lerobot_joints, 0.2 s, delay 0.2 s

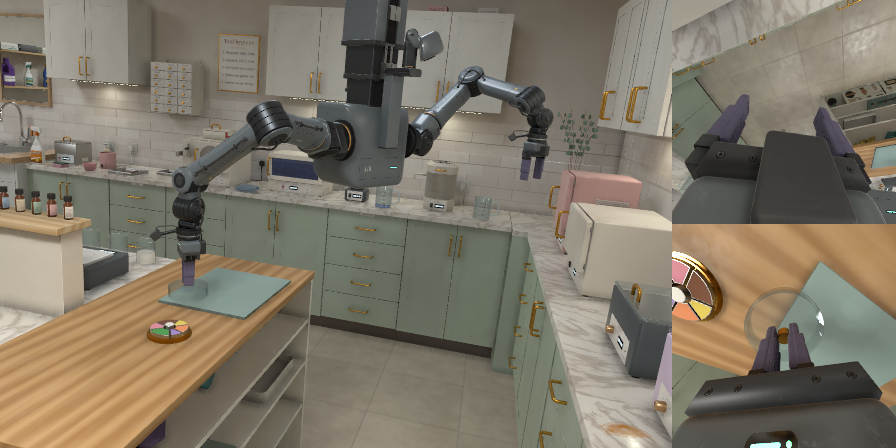R joints 116 60 103 105 52 4 36, -33 -661 969, 0 0 -100, -93 36 0, 17. L joints -7 134 5 107 -70 40 120, 400 472 1279, 0 0 -100, 0 -100 0, 94. Torso joints 608. Base. Camera 1268 -1430 1506, -67 70 -23, 71 70 8
{"right_j1.pos": 116.5, "right_j2.pos": 60.4, "right_j3.pos": 102.8, "right_j4.pos": 104.5, "right_j5.pos": 52.2, "right_j6.pos": 4.1, "right_j7.pos": 36.4, "right_grip.pos": 18, "left_j1.pos": -7.5, "left_j2.pos": 134.4, "left_j3.pos": 5.4, "left_j4.pos": 107.4, "left_j5.pos": -69.6, "left_j6.pos": 40.0, "left_j7.pos": 120.1, "left_grip.pos": 100, "t1.pos": 608.0, "forward.pos": 0.0, "left.pos": 0.0, "turn_left.pos": 0.0}

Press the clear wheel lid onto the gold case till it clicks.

{"right_j1.pos": 118.1, "right_j2.pos": 59.0, "right_j3.pos": 108.9, "right_j4.pos": 88.1, "right_j5.pos": 46.9, "right_j6.pos": 15.2, "right_j7.pos": 50.4, "right_grip.pos": 0, "left_j1.pos": -7.4, "left_j2.pos": 134.3, "left_j3.pos": 5.3, "left_j4.pos": 107.4, "left_j5.pos": -69.6, "left_j6.pos": 39.9, "left_j7.pos": 120.1, "left_grip.pos": 100, "t1.pos": 608.0, "forward.pos": 0.0, "left.pos": -0.1, "turn_left.pos": 0.0}
